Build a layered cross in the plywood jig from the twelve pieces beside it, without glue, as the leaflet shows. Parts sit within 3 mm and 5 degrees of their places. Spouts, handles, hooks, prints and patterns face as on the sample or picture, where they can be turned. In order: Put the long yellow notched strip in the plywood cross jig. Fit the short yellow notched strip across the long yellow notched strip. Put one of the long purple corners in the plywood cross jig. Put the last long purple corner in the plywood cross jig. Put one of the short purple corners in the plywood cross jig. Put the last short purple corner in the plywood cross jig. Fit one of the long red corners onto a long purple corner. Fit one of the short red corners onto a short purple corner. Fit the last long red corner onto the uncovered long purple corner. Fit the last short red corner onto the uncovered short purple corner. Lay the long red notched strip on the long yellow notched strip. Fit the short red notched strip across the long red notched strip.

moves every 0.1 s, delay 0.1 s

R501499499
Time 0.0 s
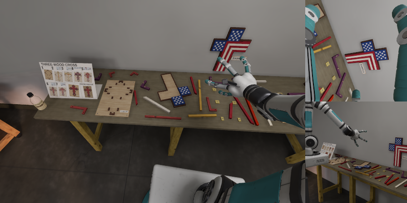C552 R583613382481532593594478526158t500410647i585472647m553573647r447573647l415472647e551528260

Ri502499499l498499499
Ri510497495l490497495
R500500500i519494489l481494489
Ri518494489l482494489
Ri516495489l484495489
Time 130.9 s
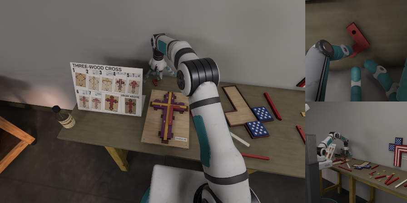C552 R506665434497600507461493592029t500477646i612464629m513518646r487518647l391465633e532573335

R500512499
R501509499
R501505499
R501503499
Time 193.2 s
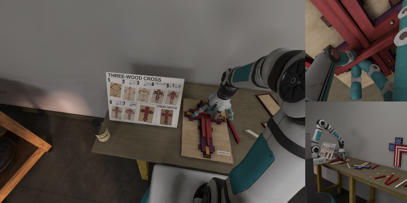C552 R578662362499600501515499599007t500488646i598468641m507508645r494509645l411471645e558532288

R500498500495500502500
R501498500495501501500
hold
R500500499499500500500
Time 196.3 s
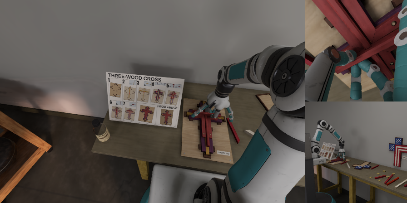C552 R578662362503600493516506598007t500488646i598468641m507508645r494508646l411471645e558533291

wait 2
R501502499t500517489m496489493r504489493
R501501499t500506497i501500500m499496498r501496498
Rt500499500m500501500r499500500
Rr499500500
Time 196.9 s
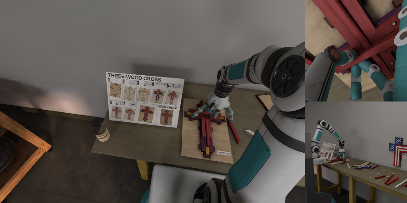C552 R578662362504600493516506598008t500487647i598468641m507509645r493509646l411471645e558533291

Rm501501500r499501500
Rt500500499i499500501
R500500499t500498499m502502500r498502500
R500492499i499500501
R500484499t500503499i513496490m500501500r500499500l476492484
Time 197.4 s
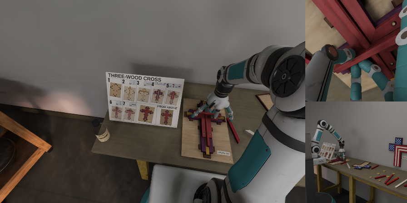C552 R577661362504600493516506598013t500484646i598468642m508511645r492511646l411471645e558533290

R500484499t500512495i513496490m495493496r506493496l480494488
R498491498501500501500t500518490i507498494m491488492r510487492l491497494
R494496499502500502500t500497502i506498494m501502502r499502502l493498494
R490498498503500502500t500495505m500503503r500503503
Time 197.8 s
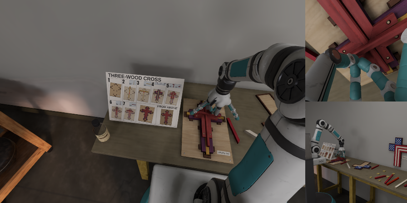C552 R576657362503600495516505599000t500493642i606465635m507506644r494506644l393466635e557532287

R489499498503500502500t500497505m499502503r501501503
R489500498503500502500t500502502i506498495m498498501r503498501
R491500499503500501500t500505500m497497500r504496501
R494499499502500501500t500506500m496495501r505494502
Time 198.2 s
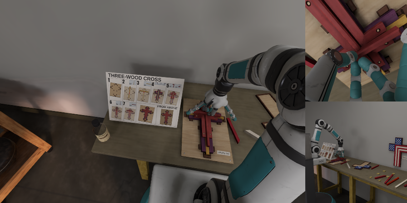C552 R571657362501600499516501599003t500492647i610464632m507508647r494507648l388464630e556531284

R497501498501500501500m495495502
R499503498t500507496i501500499m493493497r507492497l501500500
R500504499t500508495i496501503m493493493r508491495l505502505
R500506499t500504497m495497495r506495497l506502505
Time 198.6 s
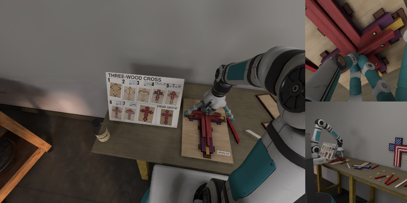C552 R570657362500600500516500599000t500494647i609464633m506505649r494505650l389464631e556531284

R501506498t500505498m495497496r506495497l506502505
R500506498i501500499l502500502
R500506498l498499498
R501505498t500504498i504499497m495497497
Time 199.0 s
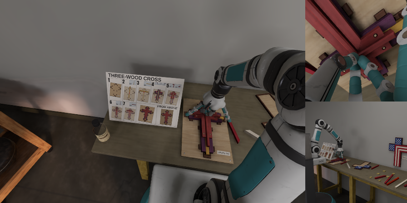C552 R570659362500600500516500599000t500494648i603466638m507505649r495504650l396466637e556531285

R501506498t500504497i505498496r505497497l496499496
R500508498m495497497l495498496
Ri503499497
R500507497i501500499
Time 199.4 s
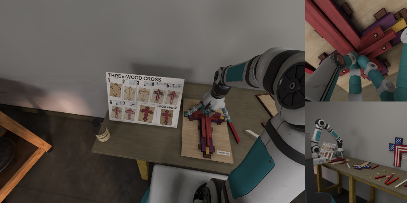C552 R570660362501600501516499599000t500492648i607465634m508504648r496502649l394465635e556531285

Rm495498497l499500499
Ri501500499
Rt500505496
R500509496t500505497r504499499l502501502
R500511496t500504497r504500499l503501502
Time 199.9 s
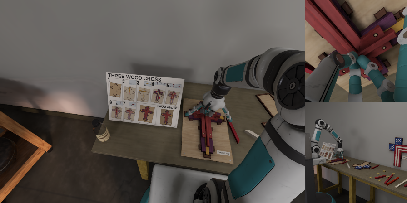C552 R570660362501600501516499599000t500492647i603466637m508504647r496502649l393465635e556531285

R499513495m495498498r503500499l502501502
R499515495r503501499
R499517494m496498498l501500500
R499518493t500504497r502502499l499499499
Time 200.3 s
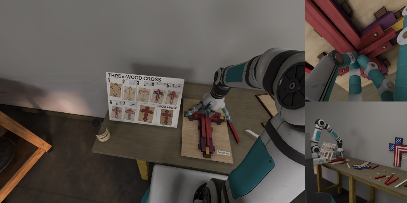C552 R571660363501600502516498599000t500491647i603466638m508503647r496501649l396466637e556531286

Rr502503499l499499499
Rt500504497l501501501
Rl501501501
R498519493t500503498r502503499
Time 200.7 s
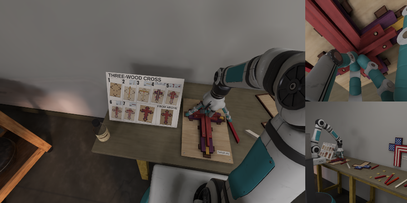C552 R571660363501600503516497599000t500492646i603466638m508503647r496503648l396466637e556531285

Rm496499498
R498514494
R498509495
R498504496t500501499r503502500l500500499
